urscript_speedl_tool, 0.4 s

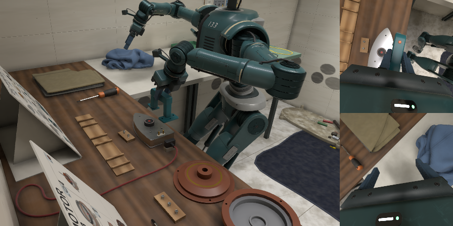R -208 377 1432, -48 87 -4, -8 0 100, 100. L -13 414 894, -29 87 41, 82 0 58, 27. Base. Camera 558, 2 48 88, 100 -4 0

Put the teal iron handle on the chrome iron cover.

speedl(in_tool([0.000, 0.000, 0.000, 0.00, 0.00, 0.00]), a=5) # right
rq_move(22) # right
speedl(in_tool([-0.010, -0.068, 0.016, 0.00, 0.00, 0.00]), a=5) # left
rq_move(232) # left
set_base([0.000, 0.000, 0.000])
